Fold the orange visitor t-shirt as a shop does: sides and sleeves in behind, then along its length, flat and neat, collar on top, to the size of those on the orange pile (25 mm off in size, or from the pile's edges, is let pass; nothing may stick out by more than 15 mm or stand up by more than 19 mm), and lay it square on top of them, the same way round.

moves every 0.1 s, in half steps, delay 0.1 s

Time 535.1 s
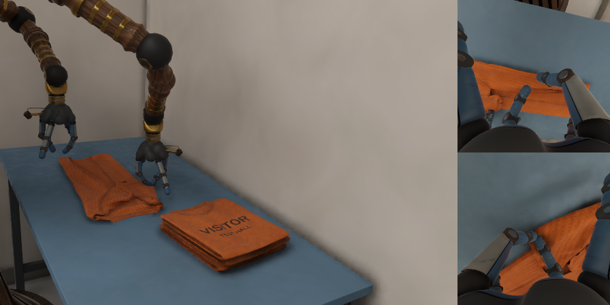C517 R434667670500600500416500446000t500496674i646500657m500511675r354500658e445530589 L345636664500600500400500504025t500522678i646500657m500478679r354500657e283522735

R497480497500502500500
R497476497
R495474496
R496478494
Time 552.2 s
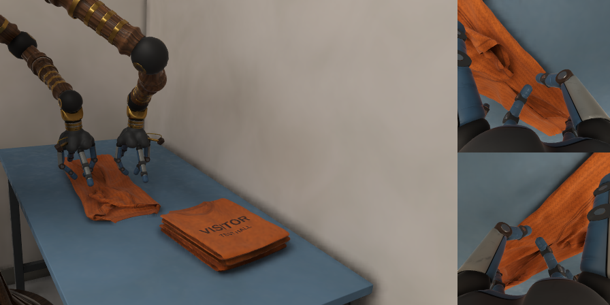C517 R414656666494600497416493446020t500480679i642500661m500520678r358500661e442534582 L370656649507600504416508447021t500520678i646500657m500480678r358500661e293546710

R494522493502500494500i503500497r497500497 L499522504497500503500m500499501r497500497
R493520497503500497500i504500496 L499522502r497500497
R494520498503500497500i503500497 L499520502499500502500r497500497
R497520497501500496500i503500497r497500497 L500518500499500502500r497500497
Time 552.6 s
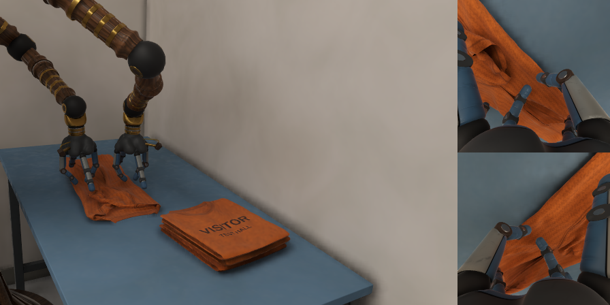C517 R413661665496600498416496446021t500479679i642500661m500520679r360500663e441536581 L370661650505600503416506446022t500521678i646500657m500479679r359500662e293547709

R497518497501500496500r494500495 L500518500499500502500r497500497
R496516499i503500497 L498518499r497500497e508502490
R496516499501500498500i503500497r495500496 L498514499r497500497e507502494
Ri503500497r497500497 L498508499r497500497e503502497
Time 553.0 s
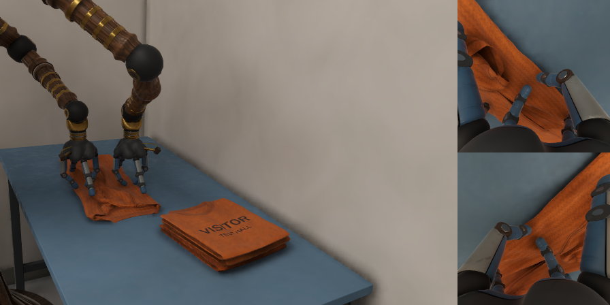C517 R413666665498600499416498446021t500479679i640500663m500520679r355500659e439539582 L371665650504600502416504446022t500521678i646500657m500479679r362500664e295549706

R496500499i503500497
Ri503500497r499500499 Lr495500496
Lr494500495
hold
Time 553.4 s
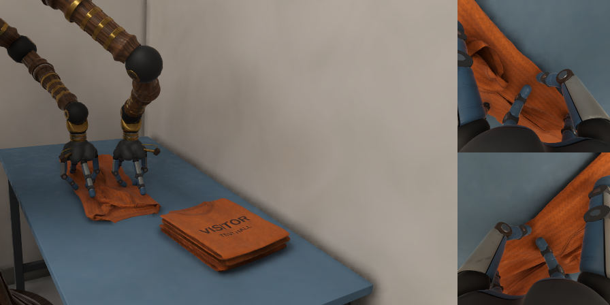C517 R413666665499600499416498446021t500479679i637500665m500520679r354500657e439539582 L371666650504600502416504446022t500521678i646500657m500479679r361500664e295549706

R498500499i506500495 Lr495500496
Ri506500495 Lr495500496
R498500499 Lr495500496
R498502499i505500496 L498500499r497500497
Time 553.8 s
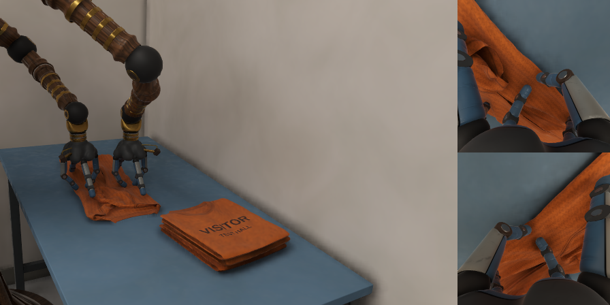C517 R413667665499600499416498446021t500479679i639500664m500520679r354500658e439539582 L371666650504600502416504446022t500521678i646500657m500479679r357500660e295549706

Rt500500499i505500496
R498502499i505500496
Ri504500496
hold
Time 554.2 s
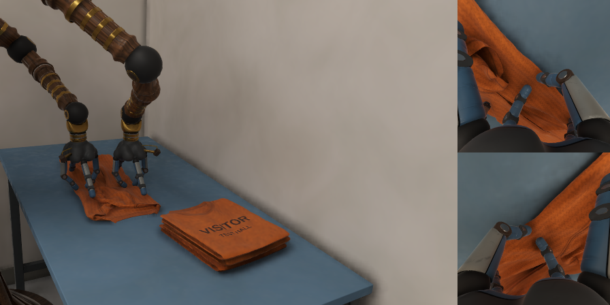C517 R413667665499600499416498446021t500480678i644500660m500520679r354500658e439540582 L371666650504600502416504446022t500521678i646500657m500479679r354500658e295549706

Rt500499501i503500497
Ri505500496
Rm500501501
Ri502500498
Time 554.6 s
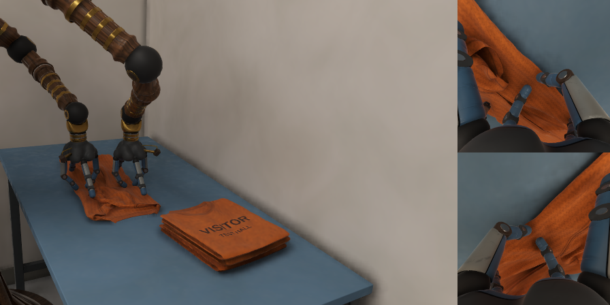C517 R413667665499600499416498446021t500480679i645500659m500520679r354500658e439539582 L371666650504600502416504446022t500521678i646500657m500479679r354500658e295549706

Rm500502501
hold
L496500499
R502502501
R505502504 L494500498
R507500505501500498500t500498501 L493498497499500502500
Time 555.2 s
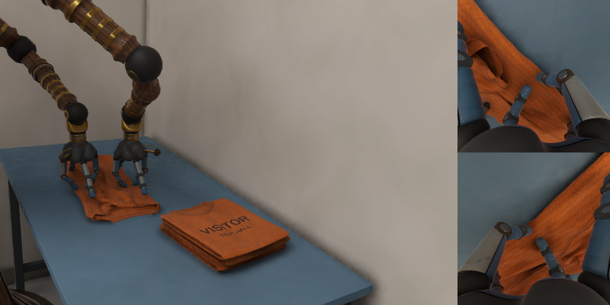C517 R413667665498600499416498446021t500480679i646500658m500521679r354500658e439539582 L370666650504600502416504446022t500521678i646500657m500479679r354500658e295549706

R509502505 L493500497
R508502507 L493500495
R508500507501500498500t500498501m501501500 L493500495
R509502505 L493498497500498500500
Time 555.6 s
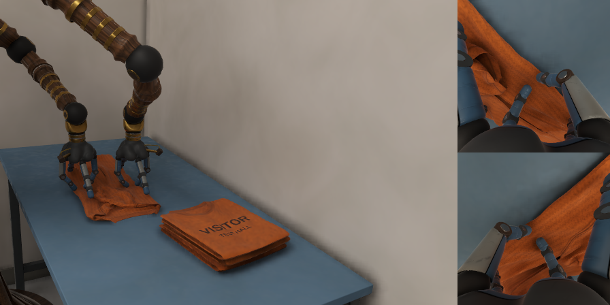C517 R416667667499600499416499446023t500479679i646500658m500522679r354500658e439539584 L369666649503600502416503446022t500521678i646500657m500479679r354500658e294549706

R509502505 L493498497
R508500507501500496500 L494500498
R508500507 L494502498
R509500505m500499500 L493500497
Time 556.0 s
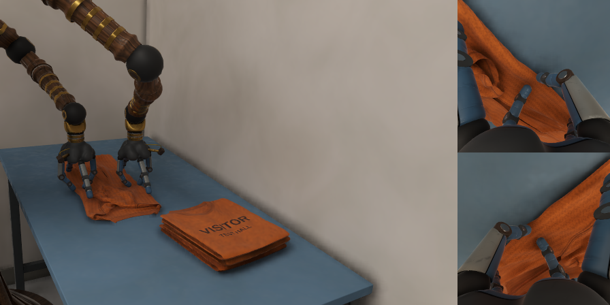C517 R417667668500600500416500446024t500479679i646500658m501522679r354500658e439539584 L368667649503600502416503446022t500521678i646500657m500479679r354500658e294550706

R509500505503500499500m499499500 L493500495
R509500505t500501499 L493502495
R509500505m499498500 L493500495
R509500505501500496500 L493500497
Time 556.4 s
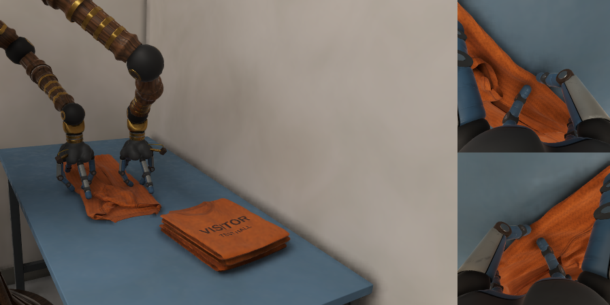C517 R419667670500600501416500446024t500479679i646500658m500522679r354500658e439539585 L367667648503600502416503446023t500521678i646500657m500478679r354500658e293550706

R509500505 L493500497m500501499
R505500504m500498500 Lm500502499
hold
hold
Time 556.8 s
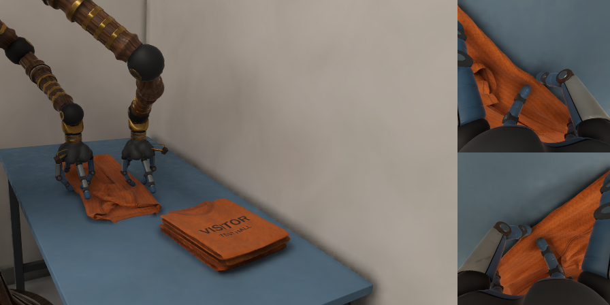C517 R421667671501600501416501446022t500479678i646500658m500521679r354500658e440539586 L367667648503600502416503446023t500521679i646500657m500479679r354500658e293550706

Rm500497499
R500502500
R500494500500500500500 L496492499
R500478500 L497478497m499502499
R500468500499500502500 L499468497501500498500
R499466497497500503500m500501500 L499466497501500496500m500500501
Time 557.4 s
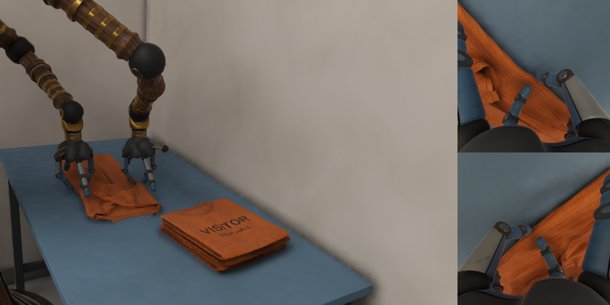C517 R421664671501600501416501446020t500479678i646500658m500519678r354500658e440537585 L367664647503600502416504446021t500521679i646500657m500480678r354500658e293550707

R500468496496500505500m500502500 L497470497501500496500m500499500e502486511
R500470496497500507500 L498470495504500495500m500499500
R504472489495500509500 L504470491505502493500
R510472480492500510500 L509470486505500491500
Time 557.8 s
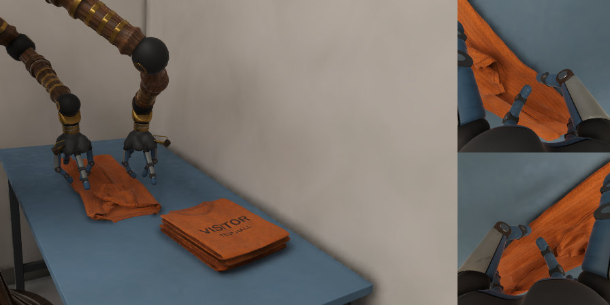C517 R421657670496600498416496446022t500479678i646500658m500520678r354500658e443533584 L367657646507600504416508446022t500521679i646500657m500479678r354500658e292547710

R514474473494500511500 L515470482508500490500
R517476468493500512500 L519472477509500486500
R520480465491500514500 L520478476508500486500e519496488
R518486464491500512500 L519486477507500488500
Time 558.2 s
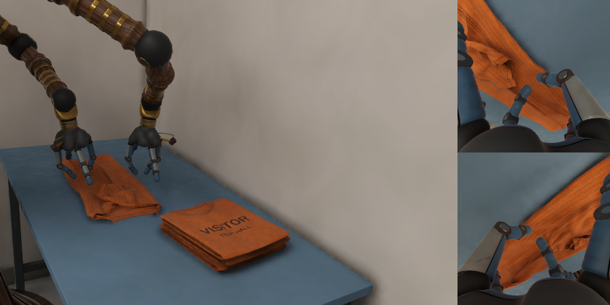C517 R425652664488599493417486446022t500479678i646500658m500521678r354500658e445528581 L371651643515598510417518447022t500521679i646500657m500479679r354500658e294547709

R514494464491500512500 L523492479509500488500
R513498466491500512500 L525498480507500488500
R513500466494500511500 L527500480506500489500
R511500466495500509500 L529500479506500489500e528500472
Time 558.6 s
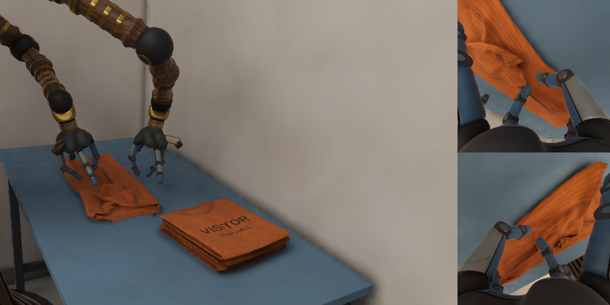C517 R428651656479597487419475448022t500479678i646500658m500521678r354500658e446526578 L378650638523596515419528448022t500521679i646500657m500479679r354500658e298547704

R510502463493500508500 L534498479506500489500
R507506464492500510500 L538498480506502489500
R504504472 L527500485505500491500
R499500487499500504500 L511498493
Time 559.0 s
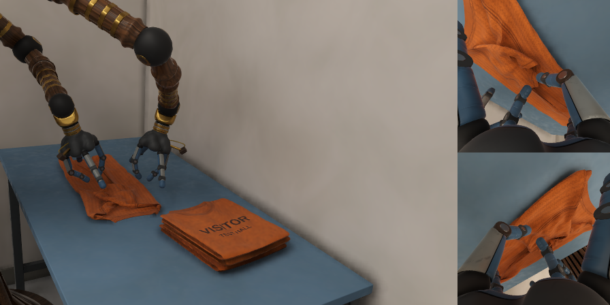C517 R431652648472594482421467449022t500479678i646500658m500521678r354500658e446526575 L386650634530593519421536450022t500521679i646500657m500479679r354500658e304548698

hold
hold
hold
R500506496497500501500 L521500502501502496500
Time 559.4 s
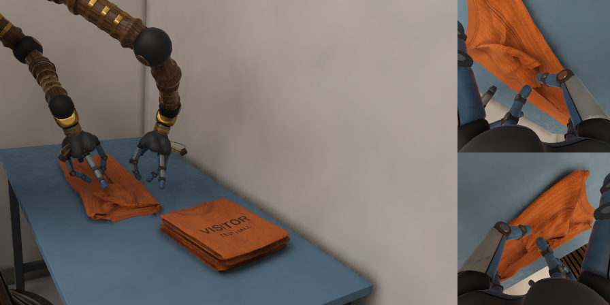C517 R431652647471594482421466449022t500479678i646500658m500521678r354500658e446526574 L387649634531593520422537450022t500521679i646500657m500479679r354500658e305548697

R498514493496502505500 L546502503505502493500e526492478
R498516495495502507500 L550506504505500493500e529492475
R498516493496500505500 L544506504503500493500e522494476
R496516494497500503500 L536506505503500493500e516496480
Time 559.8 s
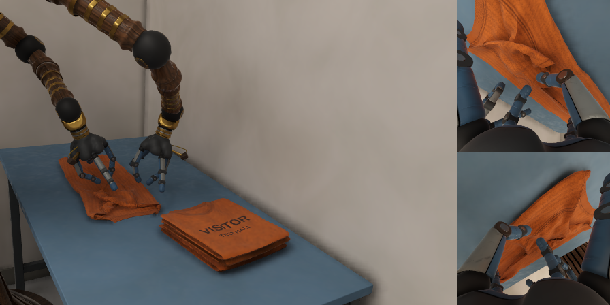C517 R431656646467592479422461451022t500479678i646500658m500521678r354500658e445528576 L397651635535591522423541451022t500521679i646500657m500479679r354500658e309547693

R495516496497500501500 L528508506
R495516496 L519510505
R495514496 L516512504
R497516497 L515516506
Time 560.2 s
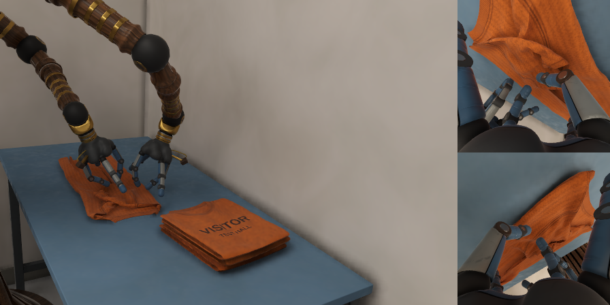C517 R430659645466591478423460451022t500479678i646500658m500521678r354500658e444531578 L403653636537590523424544452022t500521679i646500657m500479679r354500658e312547689

R497516497 L514518503
R497516497 L508522501
R497514497 L502522501
R497508497 L497514501
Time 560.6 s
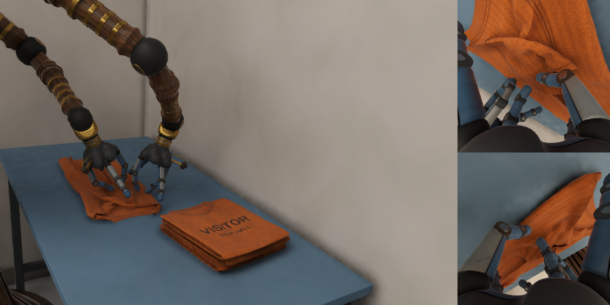C517 R430664644466591478423460451022t500479678i646500658m500521678r354500658e442533579 L406658637537590523424544451022t500521679i646500657m500479679r354500658e313548685

hold
L498498499
Rt500500501
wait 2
L498498499
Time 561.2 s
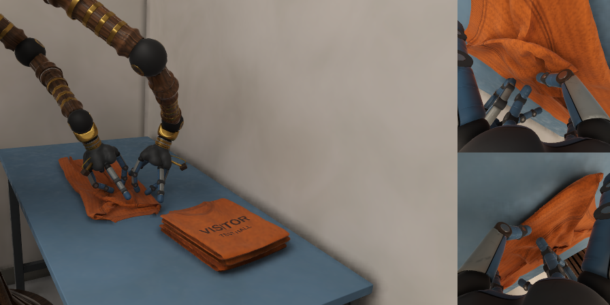C517 R430664644466592478422460451021t500480679i646500658m500521678r354500658e442534579 L406659637537590523424544451022t500521679i646500657m500479679r354500658e312549684

Rt500499500
L498498499
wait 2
L498498499
R496500499
R496502499t500499500
R496502499
R496502499t500498501
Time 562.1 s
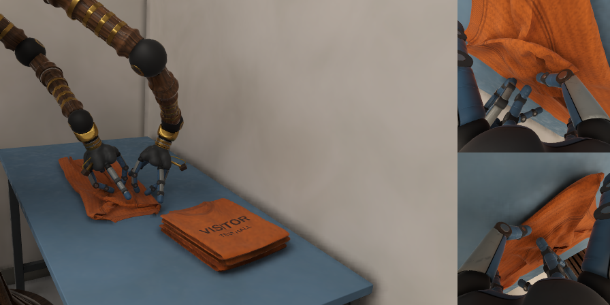C517 R430665644466592478422460451021t500480678i646500658m500521678r354500658e442534580 L407659637537590523424544452022t500521679i646500657m500479679r354500658e312549684

R496502499
R496502499
R496502499
hold
R496502499
Rt500497502
Rt500496502
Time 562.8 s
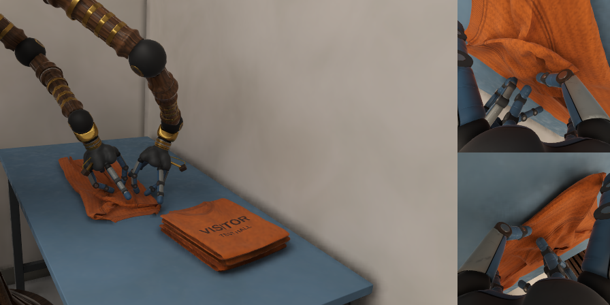C517 R430666644467592478422460451020t500481678i646500658m500521678r354500658e442535580 L407659637537590523424544451022t500521679i646500657m500479679r354500658e312549684

hold
Rt500495502
Rt500495503
Rt500494503
R494502498
hold
Rt500494503
Rt500493503
hold
hold
Rt500493503
hold
Rt500492503
Rt500492504
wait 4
Rt500492504
hold
Rt500491504
hold
hold
L493506495
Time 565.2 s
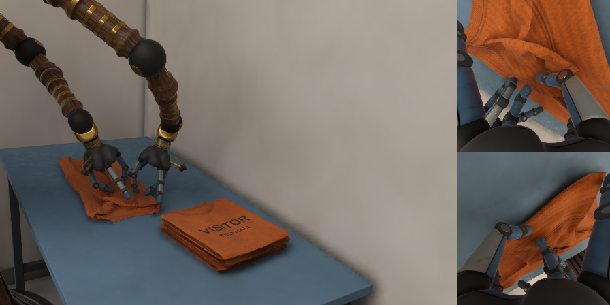C517 R430665644467592478422460451021t500480679i646500658m500521678r354500658e442534579 L407659637537590523424544451022t500521679i646500657m500479679r354500658e312549684

L488516493e504502489
L486518491
L486512492
Rt500490503 L484506492
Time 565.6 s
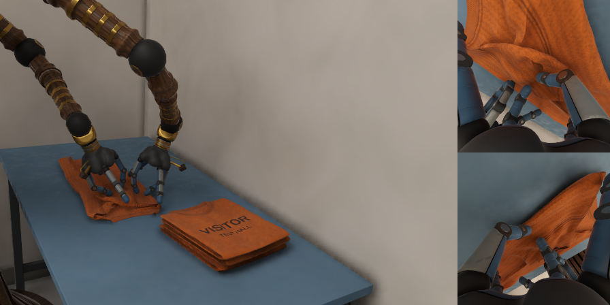C517 R430665644467592478422460451021t500480679i646500658m500521678r354500658e442534580 L405663636537590523424544452022t500521679i646500657m500479679r354500658e312550683

R498502499 L483502489
L482502487
R498504499t500491504 L482502485
L484500485499500502500
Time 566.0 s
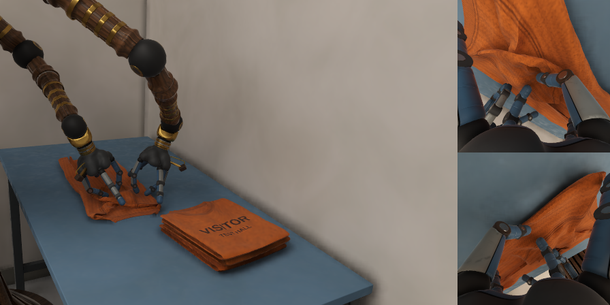C517 R430665644466592478422460451023t500479678i646500658m500521678r354500658e442534580 L402663634537590523424544451022t500521678i646500657m500479679r354500658e311551683

L484498485
L484498485
Rt500491505 L482500485e504500495
L482500485499500502500
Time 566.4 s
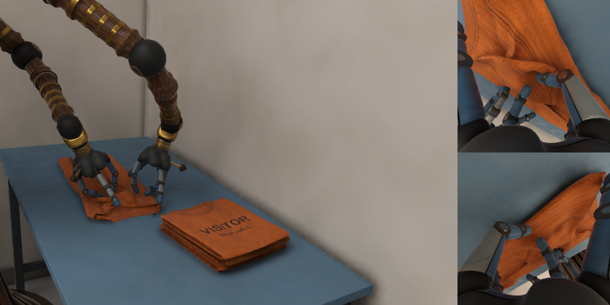C517 R430665644466592478422460451022t500479678i646500658m500521678r354500658e441535580 L398664630536590523424543451022t500521678i646500657m500479679r354500658e310552682

Rt500491505 L482498485t500500501
R497504497 L480498484
Rt500491504 L480498486
L482500487t500501500
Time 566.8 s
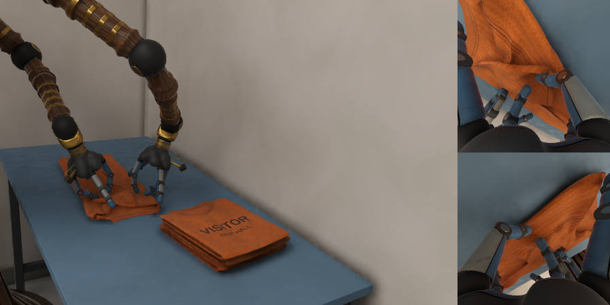C517 R430665644467592478422460451022t500479679i646500658m500521678r354500658e442534579 L394664627536591522423542451022t500520679i646500657m500479679r354500658e309553682

R496502499 L482500485
L482500485499500502500
Rt500492503 L483498487
L485492490499500502500
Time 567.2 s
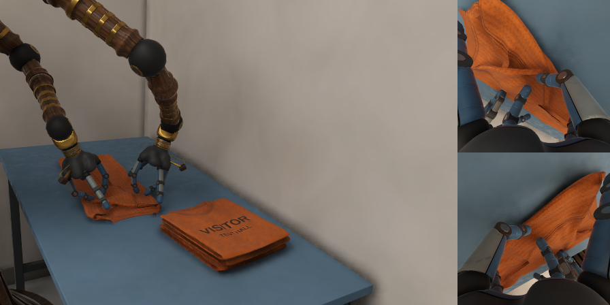C517 R430665644467592478422460451022t500479679i646500658m500521678r354500658e442534579 L391664624535591522423541451022t500520679i646500657m500479679r354500658e308554682

L486484491499500504500e506492507
Rt500493503 L488476491497500503500e507488509
R499504497 L489472494497500503500e505490510
L491480495499500504500
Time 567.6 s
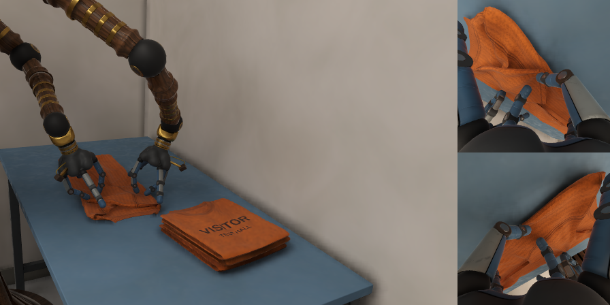C517 R430665644466592478422460451022t500479679i646500658m500521678r354500658e442534580 L388661622533592521422539451022t500521679i646500657m500479679r354500658e308553683

hold
L498498499
hold
Rt500493504
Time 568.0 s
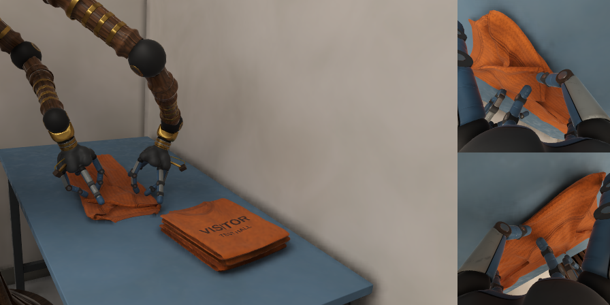C517 R430665644466592478422460451022t500479679i646500658m500521678r354500658e442534580 L388658621532593520422538450022t500521679i646500657m500479679r354500658e308552684

hold
R497494497 L500496494499500502500
R496478494501502496500t500493503 L505492481496500505500
R498466493505506491500 L510490474495498507500
R501464492506508489500t500499500 L511490470495498509500
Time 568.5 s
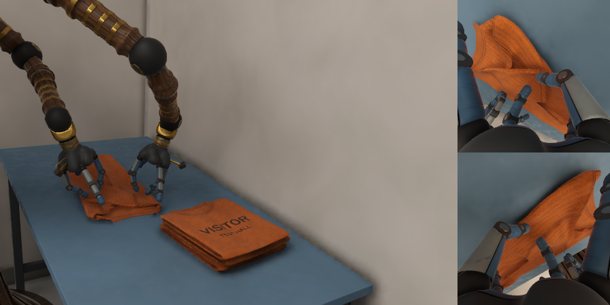C517 R430662644468593480421462452027t500474682i646500658m500521678r354500658e442533577 L389657619529594518421535449022t500521679i646500657m500479679r354500658e309552683

R502472488505510491500t500504498 L509492471495500509500
R501484487505512491500t500506497 L508494473495500509500
R503492482505516491500 L510496474495500509500
R506496474506520489500 L511498472493500508500
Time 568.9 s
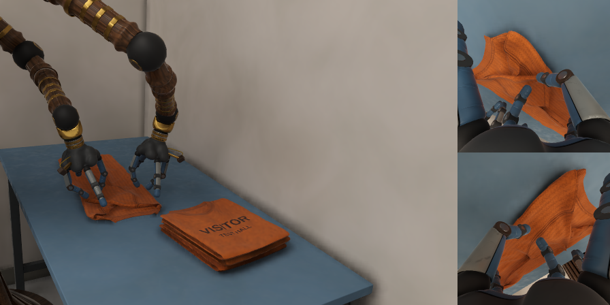C517 R431658642474596487414471458023t500478679i646500658m500521678r354500658e443529568 L391656612522596515419527448022t500521679i646500657m500479679r354500658e313551678

R508498469504522489500 L511500472493500508500e523490472
R508498462504524489500 L511502472495500509500
R509500460504526489500 L513504471495500509500
R510500461502526488500 L513506471493500508500
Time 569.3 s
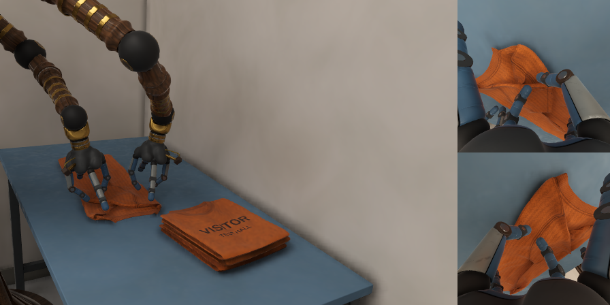C517 R433658634481598494406480473022t500479679i646500658m500521678r354500658e440528556 L394657606515598511418519446022t500521679i646500657m500479679r354500658e318549672

R508500469502524488500 L509508476493500508500
R504500474502518488500 L505510482495500507500
R501504481502512490500 L502510488496500505500
R500508489501510492500e493504491 L500512494497500503500
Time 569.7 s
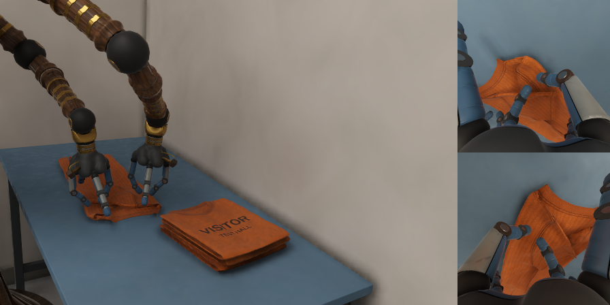C517 R436658628489599499401489490022t500479679i646500658m500521678r354500658e434528544 L396660601509599506417511446022t500521679i646500657m500479679r354500658e321548663

R498514495498508493500 L499514497497500503500
R498520495498504493500 L497518497
R496526494500504494500 L497520497497500501500
R495530496502502494500 L499522497
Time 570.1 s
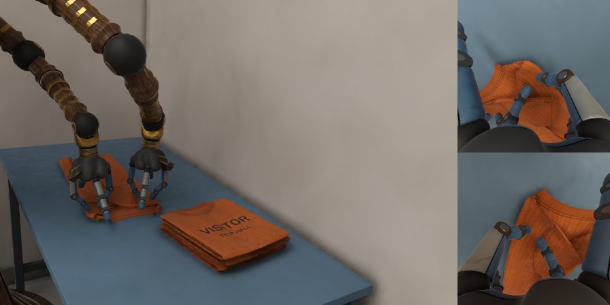C517 R436663627494600499400494494022t500479679i646500658m500521678r354500658e432531544 L397664600506600504417507445022t500521679i646500657m500479679r354500658e321549660

R497526497502502494500 L498516499
L496508499500502500500
hold
hold
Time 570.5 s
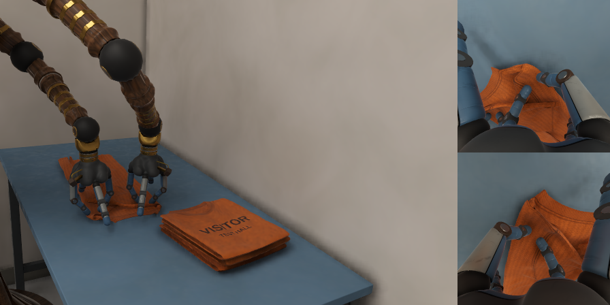C517 R436667626496600500400496495022t500480678i646500658m500521678r354500658e431533544 L397666600506600504416507446022t500521679i646500657m500479679r354500658e321550658

R498500499
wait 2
Rt500499501m500500501 L498500499
hold
L497500501
hold
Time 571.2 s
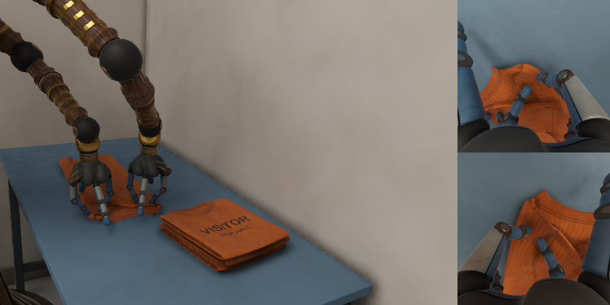C517 R436667626496600500400496495021t500480679i646500658m500521679r354500658e431533544 L397667600506600504416507446022t500521679i646500657m500479678r354500658e321550658

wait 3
Rm500500499
hold
Rt500498501
hold
hold
R498500499 L496500499
R503500503
R507500505498500499500
R507500505 Lt500500501
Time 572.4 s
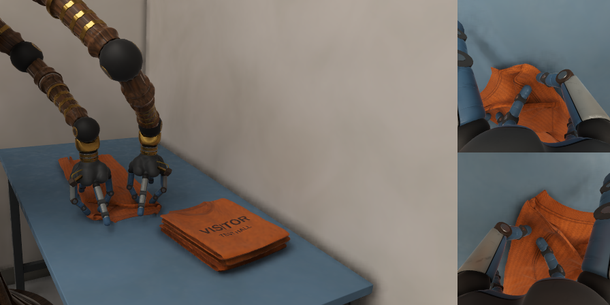C517 R436667627496600500400496495021t500480679i646500658m500521678r354500658e431533544 L397667600506600504416507446022t500520679i646500657m500479678r354500658e321550658

R507500505501500498500 L496502499
R507500505t500497501
R507500503501500498500m500500501 Lt500502501
R507500503 L498500499
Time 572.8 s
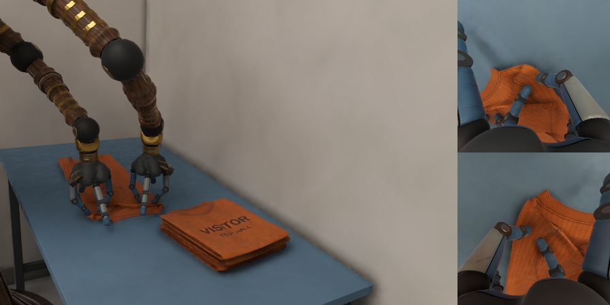C517 R438667628497600500400497495021t500480679i646500658m500521678r354500658e432533546 L396667600506600504416507446020t500519679i646500657m500479678r354500658e321550658

R509500505499500497500 Lt500503501
R509500505 L496500499
R509500505t500497501 Lt500503501
R509500505501500498500
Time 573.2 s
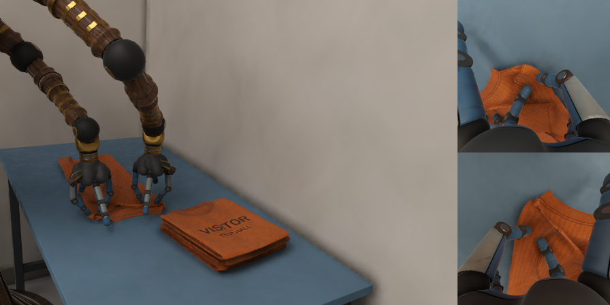C517 R440667629498600499400498495022t500479679i646500658m501521679r354500658e432533547 L396667600506600504416507446021t500520679i646500657m500479679r354500658e321550658

R507500505m499499499 L496500499t500503501
R507500503501500498500 L496500499t500500499
R507500503m498499499 Lt500499499
Lm501501500
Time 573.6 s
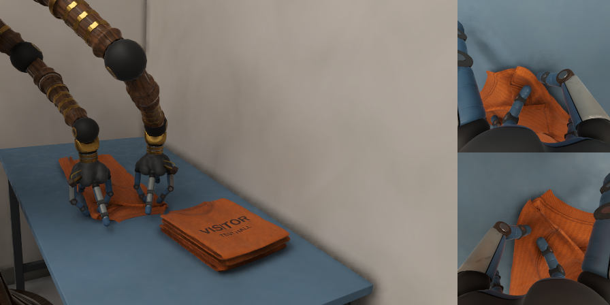C517 R442667630499600499400499495023t500479679i646500658m501521679r354500658e433533548 L396667600506600504416507446024t500522679i646500657m500479679r354500658e320550657

Lt500499500
hold
Lm500501500
Rt500498502
R497486501m499500501 L496486500
R497470501 L496470500
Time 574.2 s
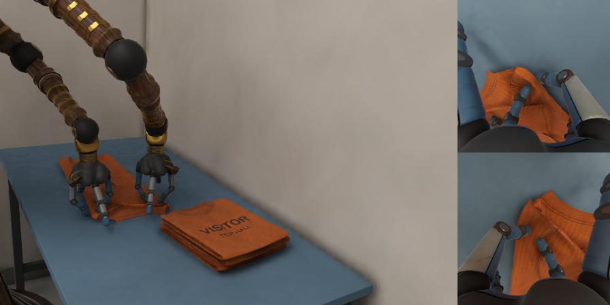C517 R443667630499600499400499495022t500479679i646500658m500520678r354500658e433533548 L396667600506600504416507446023t500521679i646500657m500479679r354500658e320550658

R495466502t500501500m501500500 L497464503
R492468503t500502499 L494466504
R493472508 L493472508
R491478512501498498500t500501499 L491478514
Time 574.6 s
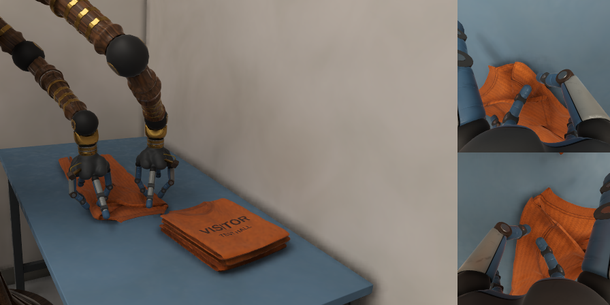C517 R442660631500600499400500495022t500479680i646500658m500520679r354500658e435529546 L395659600506600504416507446022t500521679i646500657m500479679r354500658e320550664

R481482523 L486482527e496494528
R473484537500496500500 L478484541e490496543
R464486549500494500500 L471486553499500502500
R459486557500494500500 L468488563
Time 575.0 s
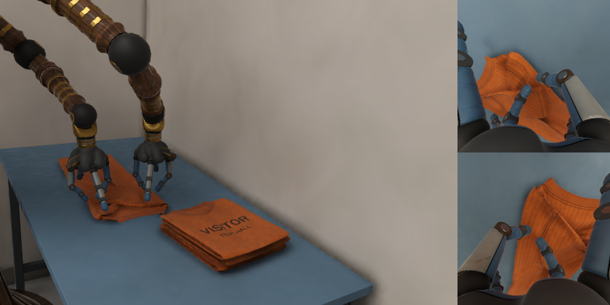C517 R438656638500600500400500493022t500479679i646500658m500520679r354500658e436530551 L392656608506600504416507446022t500521679i646500657m500479679r354500658e316550675

R458488561500494500500 L466490568
R455490562500494500500 L464492567501500503500
R455494558500494500500 L467494564500500504500e470498551
R459496553500494500500 L468496561e473496548
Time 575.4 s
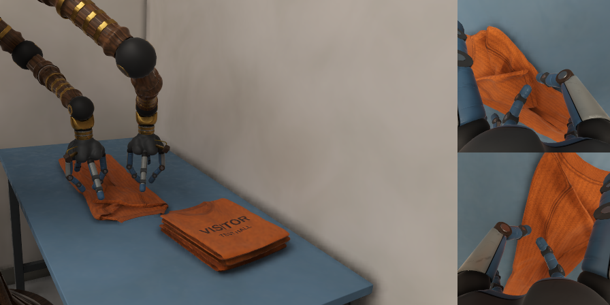C517 R430654650500600500401500489022t500479679i646500658m500520679r354500658e438533559 L386654621506600503416507446022t500521679i646500657m500479679r354500658e308552686

R460500553501494498500 L468500561e470498544
R460502555503494499500 L468502561e467500543
R458504555502494501500 L470504561499500502500e465500540
R458506555500494500500 L468508563e464498538
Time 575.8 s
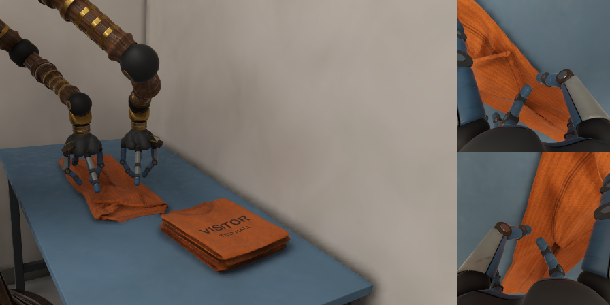C517 R421654662501600500401500484022t500479679i646500658m500520679r354500658e438538570 L379654635505600503416506446022t500521679i646500657m500479679r354500658e300551697

R460508553500494500500 L468510561e466498534
R462510550500494500500 L470510555e470498529
R469512542501494498500 L476512546499500502500
R473512532 L480512535
